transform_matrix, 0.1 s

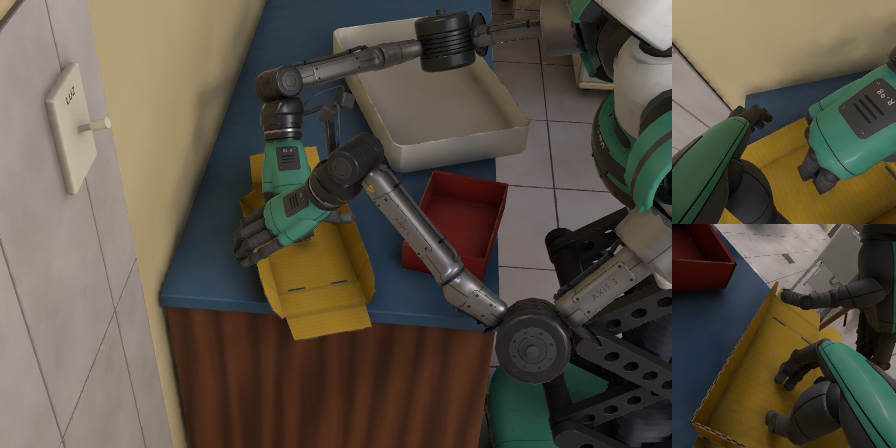R 595 -24 17, 1 2 -100, -14 99 2, 30, tips 15 24 125, 23 69 125, 6 70 125, -10 40 66, -22 39 59. L 599 47 56, -10 -36 -93, -98 -14 16, 96, tips 16 36 106, 21 -130 107, 4 -130 108, -12 -131 104, -31 -125 83. Base. Camera 554 1113 981, -1 -76 -65, -100 2 -1
right matrix: -0.990 -0.143 0.008 0.595 -0.143 0.990 0.021 -0.024 -0.011 0.020 -1.000 0.017; gripper: 0.030; thumb: 0.015 0.024 0.125; index: 0.023 0.069 0.125; middle: 0.006 0.070 0.125; ring: -0.010 0.040 0.066; little: -0.022 0.039 0.059
left matrix: 0.187 -0.978 -0.096 0.599 -0.922 -0.141 -0.361 0.047 0.340 0.156 -0.928 0.056; gripper: 0.096; thumb: 0.016 0.036 0.106; index: 0.021 -0.130 0.107; middle: 0.004 -0.130 0.108; ring: -0.012 -0.131 0.104; little: -0.031 -0.125 0.083
base: 0.000 0.000 0.000

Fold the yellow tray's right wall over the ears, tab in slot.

right matrix: -0.989 -0.145 -0.006 0.594 -0.145 0.989 0.037 -0.024 0.000 0.038 -0.999 0.000; gripper: 0.032; thumb: 0.015 0.023 0.125; middle: 0.006 0.070 0.126; little: -0.021 0.039 0.059
left matrix: 0.188 -0.974 -0.128 0.594 -0.919 -0.128 -0.373 0.046 0.346 0.188 -0.919 0.037; thumb: 0.015 0.036 0.106; index: 0.021 -0.129 0.107; middle: 0.004 -0.131 0.109
